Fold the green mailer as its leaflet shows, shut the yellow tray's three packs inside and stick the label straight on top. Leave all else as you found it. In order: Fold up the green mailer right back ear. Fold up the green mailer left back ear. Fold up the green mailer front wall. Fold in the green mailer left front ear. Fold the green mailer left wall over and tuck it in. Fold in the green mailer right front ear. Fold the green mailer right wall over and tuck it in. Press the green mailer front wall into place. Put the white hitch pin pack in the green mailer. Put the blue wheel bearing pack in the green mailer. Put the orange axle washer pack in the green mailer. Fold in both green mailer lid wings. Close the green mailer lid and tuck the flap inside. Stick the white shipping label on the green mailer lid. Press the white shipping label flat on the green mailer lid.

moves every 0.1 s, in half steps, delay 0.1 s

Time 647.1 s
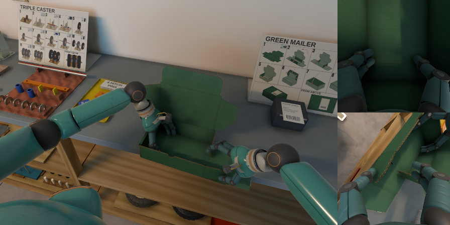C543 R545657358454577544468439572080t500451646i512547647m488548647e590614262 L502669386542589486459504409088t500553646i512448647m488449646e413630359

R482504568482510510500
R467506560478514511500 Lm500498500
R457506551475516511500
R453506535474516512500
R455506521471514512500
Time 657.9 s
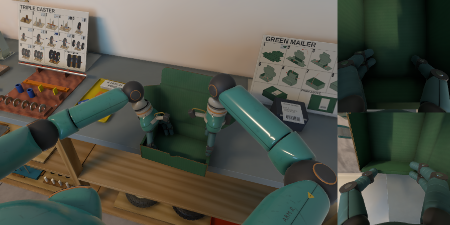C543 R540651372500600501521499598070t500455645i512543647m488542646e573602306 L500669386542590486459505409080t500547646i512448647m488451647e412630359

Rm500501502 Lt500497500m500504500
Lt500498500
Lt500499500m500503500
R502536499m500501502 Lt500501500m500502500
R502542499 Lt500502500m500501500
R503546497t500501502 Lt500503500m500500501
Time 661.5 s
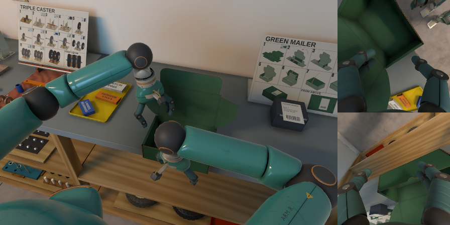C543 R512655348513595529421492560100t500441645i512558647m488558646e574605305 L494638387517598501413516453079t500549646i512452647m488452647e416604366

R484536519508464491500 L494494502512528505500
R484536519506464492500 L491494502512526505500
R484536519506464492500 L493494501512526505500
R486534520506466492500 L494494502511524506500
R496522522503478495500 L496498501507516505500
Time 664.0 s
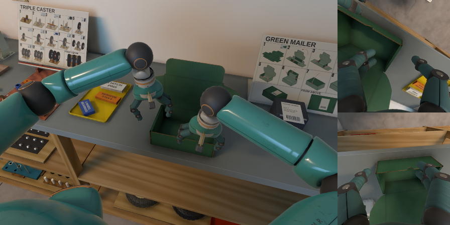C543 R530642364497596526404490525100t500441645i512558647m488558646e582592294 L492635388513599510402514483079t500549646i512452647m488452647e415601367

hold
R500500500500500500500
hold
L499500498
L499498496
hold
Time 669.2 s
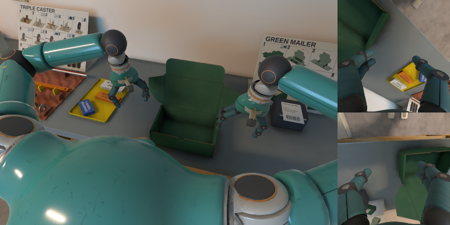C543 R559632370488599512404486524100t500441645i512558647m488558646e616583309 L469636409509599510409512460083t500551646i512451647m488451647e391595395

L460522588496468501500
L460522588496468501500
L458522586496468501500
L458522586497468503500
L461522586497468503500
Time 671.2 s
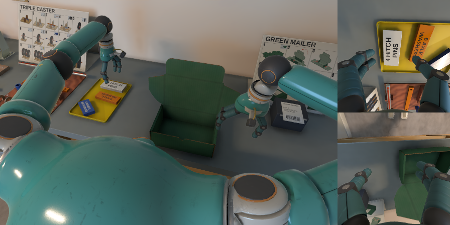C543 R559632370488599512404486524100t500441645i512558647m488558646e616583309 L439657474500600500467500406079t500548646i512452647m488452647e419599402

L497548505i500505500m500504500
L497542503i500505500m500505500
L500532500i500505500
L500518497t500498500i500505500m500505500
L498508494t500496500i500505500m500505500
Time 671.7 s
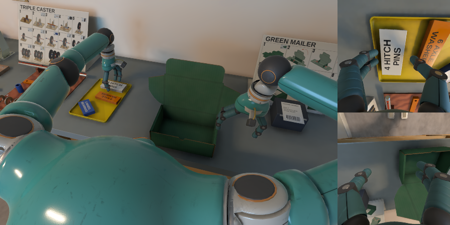C543 R559631370488599512404486524100t500441645i512558647m488558646e616583309 L439667474500600500467500406069t500545646i512460647m488458647e420604401

L496504493t500495500i500505500m500505500
L498504491t500495500i500505500m500505500
L498508494t500495500i500505500m500505500
L500512497t500495500i500505500m500505500
L502508499t500495500i500505500m500505500
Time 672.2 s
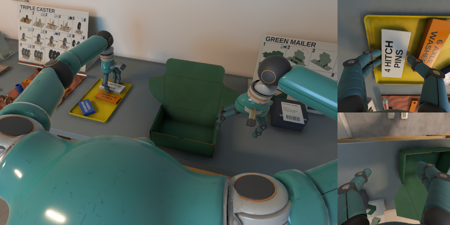C543 R559631370488599512404486524100t500441645i512558647m488558646e616583309 L438669472500600500467500406054t500537646i512466647m488465647e416606401

L500504500t500495500i500505500m500505500
Lt500499500i500501500m500501500
Lt500496499i500503499m500503499
Lt500494499i500504499m500504499
hold
Lt500494499i500505499m500505499
hold
L500494500
L500466500
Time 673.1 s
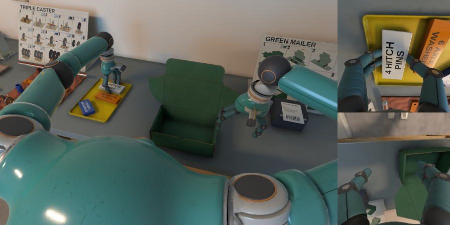C543 R559632370488599512404486524100t500441645i512558647m488558646e616583309 L438669472500600500467500406049t500535645i512469646m488468646e416606401

L503436497500502500500e484464503
L513426481500508500500
L524436461499516498500
L537458436499526498500
L546480418500534500500
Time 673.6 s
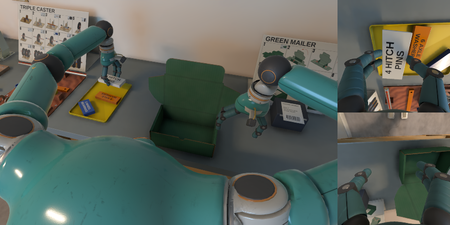C543 R559631370488599512404486524100t500441645i512558647m488558646e616583309 L442654466500600500459500409049t500535645i512469646m488468646e405600400

L548490408500538500500
L549488407500538497500
L548488406500538497500
L545488405502538499500e475494490
L548486406502538499500
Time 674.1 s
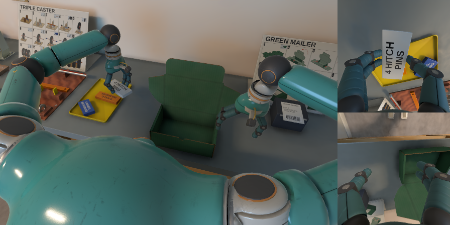C543 R559631370488599512404486524100t500441645i512558647m488558646e616583309 L454651441501600502430502429049t500535645i512469646m488468646e394601396

L554486406502536499500
L560488411500536500500
L567486416500536500500
L577486423500536500500
L583488431500534500500
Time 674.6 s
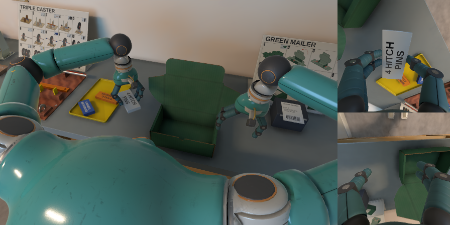C543 R559632370488599512404486524100t500441645i512558647m488558646e616583309 L470647417502600503410503457049t500535645i512469646m488468646e399601398

L589490441498532501500
L593492449498532501500
L600496456498534501500
L603498464498532501500
L606500472497532503500e605490502
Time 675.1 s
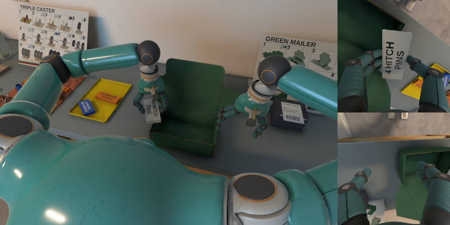C543 R559631370488599512404486524100t500441645i512558647m488558646e616583309 L495645402501600502401502487049t500535645i512469646m488468646e424601402

L605502478498532501500
L606504482497534500500
L605508486499534498500
L594520490500530500500
L576536493500524500500
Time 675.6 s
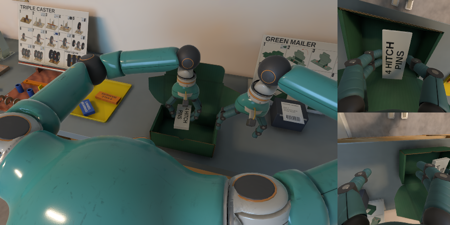C543 R559631370488599512404486524100t500441645i512558647m488558646e616583309 L524646397500600500402500518049t500535645i512469646m488468646e452599397

L543554497500514500500
L513570500
L500578503
L498574501
L500554500
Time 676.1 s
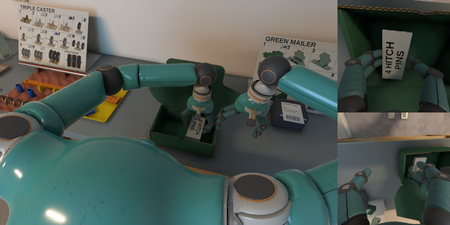C543 R559631370488599512404486524100t500441645i512558647m488558646e616583309 L532663396499600499403500526049t500535645i512469646m488468646e457609394

L500534500
L500516500
L499504498502500499500
hold
hold
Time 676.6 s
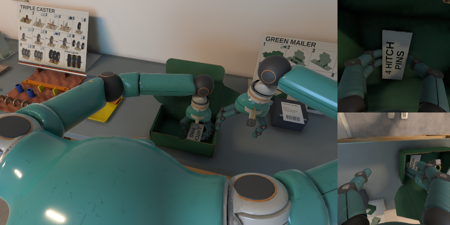C543 R559631370488599512404486524100t500441645i512558647m488558646e616583309 L532669396500600500403500526049t500535645i512469646m488468646e457611394

Lt500496500i500503500m500503500
L498502501t500499500i500501500m500501500
Lt500501500i500499500m500499500
L496494501t500502500i500498500m500498500
L496460501t500503500i500497500m500497500e498472507
L498420501t500504500i500496500m500496500e501450510
L498400501t500511500i500487500m500488500
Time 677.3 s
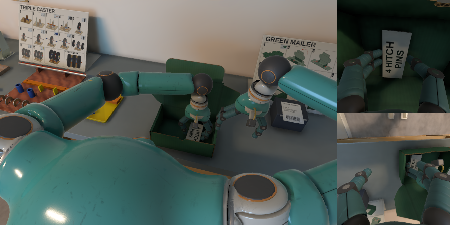C543 R559631370488599512404486524100t500441645i512558647m488558646e616583309 L531664397500600500404500526055t500538646i512466647m488465647e456606395

L489406502498498501500i500488500m500488500
L454438514500490500500i500491500
L414474526500482500500
L394496533500480500500i500498500m500499500
L393498532499480498500
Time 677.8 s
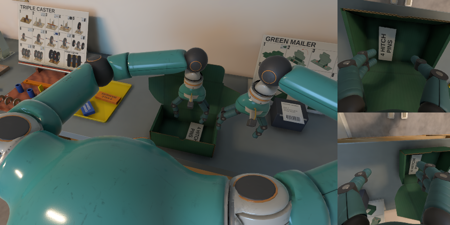C543 R559632370488599512404485524100t500441645i512558647m488558646e616583309 L518647400500600500402500517077t500548646i512454647m488453647e441600400

L393502532498478501500
L394502533498478501500e398498504
L394502533500480500500
L394502533500480500500
L394504533498478501500
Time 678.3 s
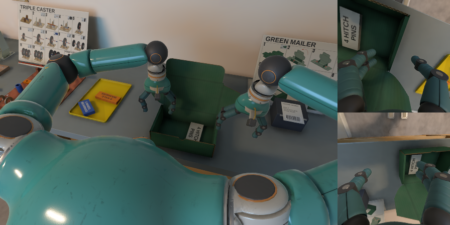C543 R559631370488599512404485524100t500441645i512558647m488558646e616583309 L489647409501600500400501498078t500548646i512453647m488453647e412601401

L395504535500478503500
L395504535500480503500
L395506535498480501500
L395506538500478500500
L394508539500478500500
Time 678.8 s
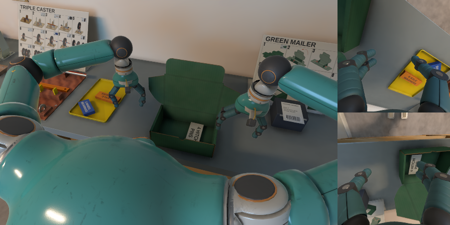C543 R559631370488599512404485524100t500441645i512558647m488558646e616583309 L460649419500600500403500478078t500548646i512453647m488453647e388600393

L396508539500480500500e432482461
L396508539501480502500e440480462
L396508539501478502500e447482464
L396508539498478501500
L398508538500480500500
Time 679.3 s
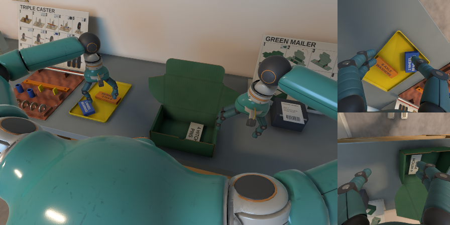C543 R559632370488599512404486524100t500441645i512558647m488558646e616583309 L432651430500600500409500458078t500548646i512453647m488453647e372596383

L405506534500482500500
L442504521501488502500
L481502509501496502500
hold
L502500499
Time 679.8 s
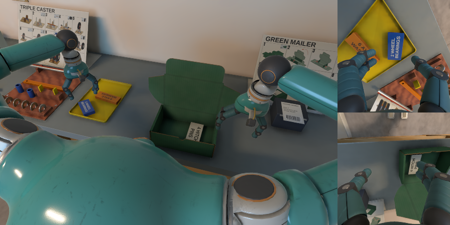C543 R559631370488599512404486524100t500441645i512558647m488558646e616583309 L416652436500600500414500449078t500548646i512453647m488453647e368594379

L502504499t500496500i500504500m500504500
L500524497t500495500i500505500m500505500
L500548494i500505500m500505500
L500554494t500496500i500505500m500505500
L499548496t500496500i500505500m500505500
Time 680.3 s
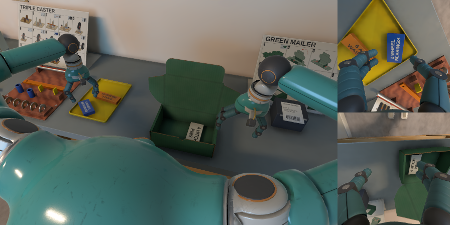C543 R559632370488599512404486524100t500441645i512558647m488558646e616583309 L416659435500600500414500449069t500544646i512458647m488458647e367597378

L499540498t500496500i500505500m500505500
L500534500t500495500i500505500m500505500
L500524500t500495500i500505500m500505500
L500516500t500495500i500505500m500505500
L500510500t500495500i500505500m500505500
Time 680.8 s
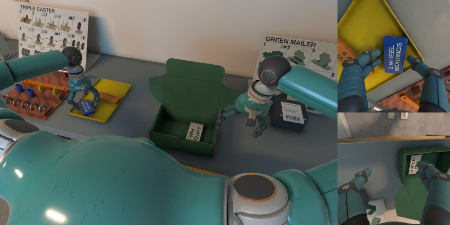C543 R559631370488599512404486524100t500441645i512558647m488558646e616583309 L416668435500600500414500449055t500537646i512465647m488465647e368601378

L500510500t500495500i500505500m500505500
L500506500t500495500i500505500m500505500
Lt500495500i500505500m500505500
Lt500498500i500501500m500501500
Lt500495499i500503499m500503499
Lt500494498i500504499m500504499
Lt500493498i500505499m500505499
hold
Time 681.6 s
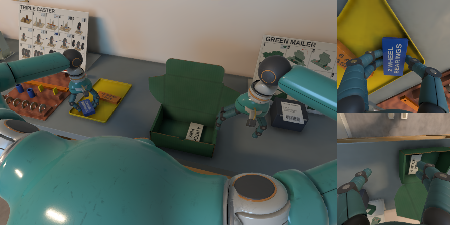C543 R559631370488599512404486524100t500441645i512558647m488558646e616583309 L416670435500600500414500449044t500531645i512470647m488470647e368601378

Lt500494499i500505499
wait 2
L500466500
L504432499500502500500
L526422491500506500500
L551434480500512500500e515476514
L577456473500518500500e527488525
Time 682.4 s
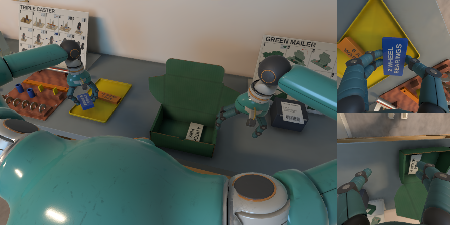C543 R559631370488599512404486524100t500441645i512558647m488558646e616583309 L420657433500600500412500452044t500531645i512470647m488470647e368596379

L596476467500522500500
L606488464498526501500
L606486464500526500500
L606486464499524498500
L605488462499524498500
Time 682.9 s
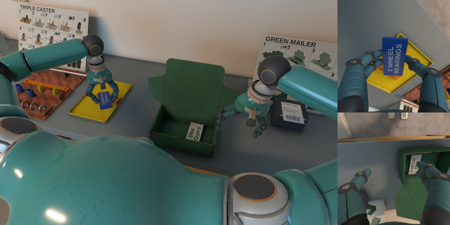C543 R559631370488599512404486524100t500441645i512558647m488558646e616583309 L446651424500600501404500472044t500531645i512470647m488470647e382599390

L605488462499524498500
L606486464499526498500
L606486464500526500500e587498533
L606488464500524500500
L606488464500524500500
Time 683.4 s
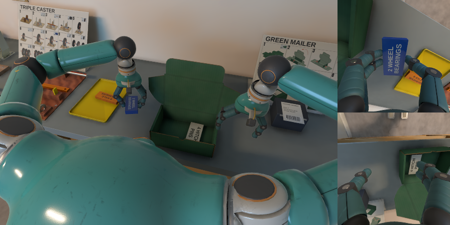C543 R559631370488599512404486524100t500441645i512558647m488558646e616583309 L475647414500600500400500496044t500531645i512470647m488470647e405600399

L605492465499526498500
L606494467502526499500
L606500467502524499500
L600510469500522500500
L584524475500520500500
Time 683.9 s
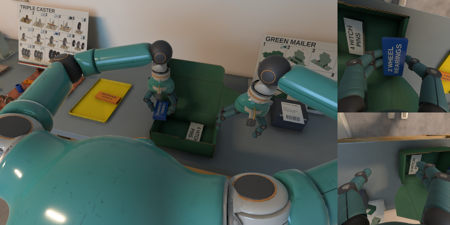C543 R559631370488599512404486524100t500441645i512558647m488558646e616583309 L504646405500600500402500519044t500531645i512470647m488470647e432601402

L551548485502512499500
L516570497
L498582501
L497578500
L499558498
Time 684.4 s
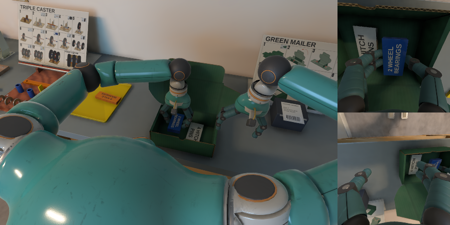C543 R559631370488599512404486524100t500441645i512558647m488558646e616583309 L512663402500600500403500526044t500531645i512470647m488470647e438610399

L500534500e499510498
L500514500
hold
hold
hold
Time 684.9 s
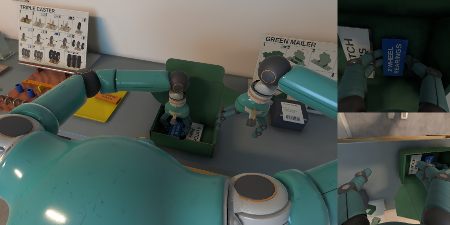C543 R559631370488599512404486524100t500441645i512558647m488558646e616583309 L512670402500600500403500526044t500531645i512470647m488470647e437612399

L501500502t500495499i500504499m500504499
L503500500t500498500i500501500m500501500
Lt500501500i500499500m500499500
L502494499t500502500i500498500m500498500
L502460499t500503500i500496500m500496500
L503420500t500504500i500495500m500495500
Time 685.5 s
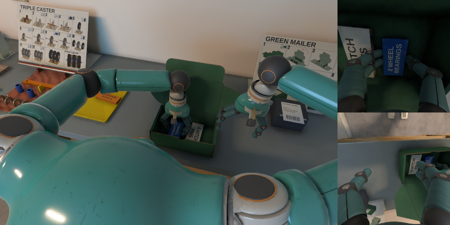C543 R559632370488599512404486524100t500441645i512558647m488558646e616583309 L513666402501600500403500526049t500534646i512468647m488468647e438610400

L500402500t500511500i500488500m500488500
L493408501498498501500i500490500m500490500
L464440507498484501500
L434472515500470500500
L416492519500464500500
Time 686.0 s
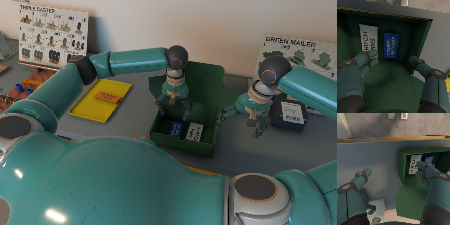C543 R559632370488599512404485524100t500441645i512558647m488558646e616583309 L506647403500600500401500515070t500544646i512457647m488457647e432601402

L413496522500462497500
L415500521500462497500
L415502521500462500500e416496491
L416504525500462500500e420492487
L417504532500464500500
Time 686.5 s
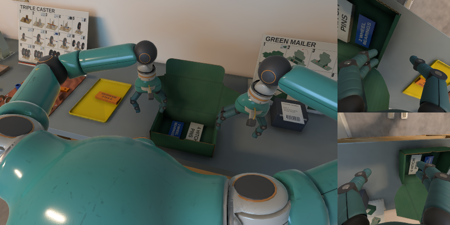C543 R559631370488599512404486524100t500441645i512558647m488558646e616583309 L482647410502600501402502479070t500545646i512457647m488457647e408601400

L421504537500464500500
L425504541498462501500
L430506547498462501500
L432506553498462501500
L438506559500464500500
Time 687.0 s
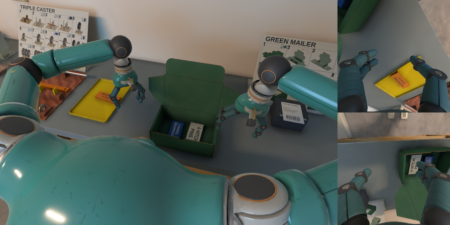C543 R559632370488599512404486524100t500441645i512558647m488558646e616583309 L462648422501600501416501446070t500545646i512457647m488457647e392600395

L440506562500464500500
L443506565498462501500
L444506567498462501500
L444508567501462502500
L443508568501464502500
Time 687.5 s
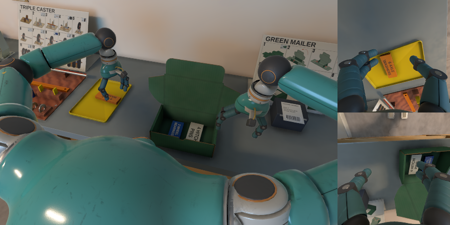C543 R559631370488599512404486524100t500441645i512558647m488558646e616583309 L447650439500600500440500420070t500545646i512457647m488457647e388600393

L441510567500464500500
L447510561500466500500
L466506537501478502500
hold
hold
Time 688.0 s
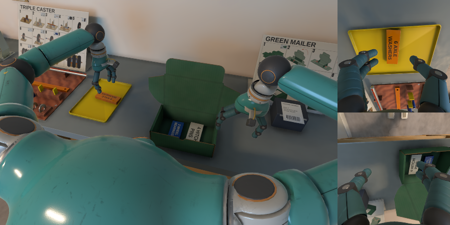C543 R559631370488599512404486524100t500441645i512558647m488558646e616583309 L436652452500600500460500408070t500545646i512457647m488457647e389600394

L500500500
hold
L501504502t500496500i500504500m500504500
L501524502t500495500i500505500m500505500
L503546503t500495500i500505500m500505500e500514500
